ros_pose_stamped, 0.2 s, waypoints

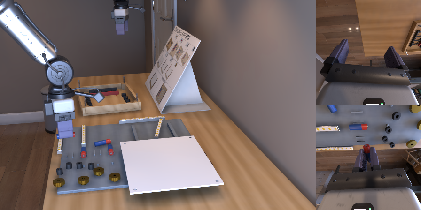R 227 -562 92, 1 -1 -100, 39 -92 1, 13. L 223 405 230, 0 0 -100, 0 -100 0, 94. Base. Camera 595 -1625 521, -10 95 -31, 100 9 -3
right_pose: {position: {x: 0.2266, y: -0.5625, z: 0.0919}, orientation: {x: 0.980, y: 0.201, z: 0.003, w: 0.005}}
right_gripper: {position: 0.0130}
left_pose: {position: {x: 0.2227, y: 0.4048, z: 0.2302}, orientation: {x: -1.000, y: -0.002, z: 0.000, w: 0.001}}
left_gripper: {position: 0.0940}
base: {forward: 0.0000, left: 0.0000, turn_left: 0.000}

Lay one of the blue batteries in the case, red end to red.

right_pose: {position: {x: 0.2259, y: -0.5094, z: 0.1000}, orientation: {x: 0.990, y: 0.139, z: 0.001, w: 0.001}}
right_gripper: {position: 0.0000}
left_pose: {position: {x: 0.2225, y: 0.4054, z: 0.2304}, orientation: {x: -1.000, y: -0.002, z: 0.000, w: 0.002}}
